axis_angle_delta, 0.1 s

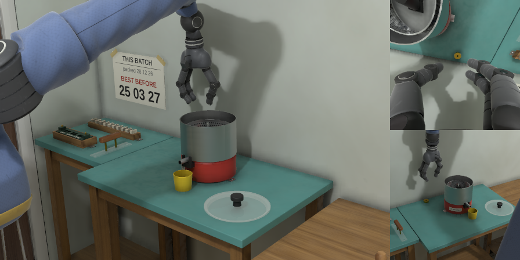R 925 -136 206, 10 -1 -99, 1 100 -1, 52, tips 0 -38 177, 15 37 178, -15 36 178. Camera -558 -1104 684, 79 53 -32, 55 -84 -3

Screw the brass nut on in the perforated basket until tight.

position: 2.1 1.3 -5.0; rotation: 0.06 -0.78 -0.62 1.7; gripper: 5.2; thumb: 0.0 0.0 0.0; index: 0.0 0.0 0.0; middle: 0.0 0.0 0.0
